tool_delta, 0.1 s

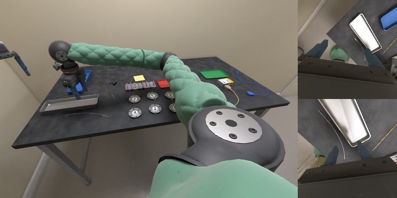R -343 382 480, 0 100 0, 13 0 99, 56. L -543 243 396, 0 100 0, 66 0 76, 110. Camera 492, 0 66 75, 100 -1 0

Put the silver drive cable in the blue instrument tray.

R502468500500500488500 L500500500500500500500
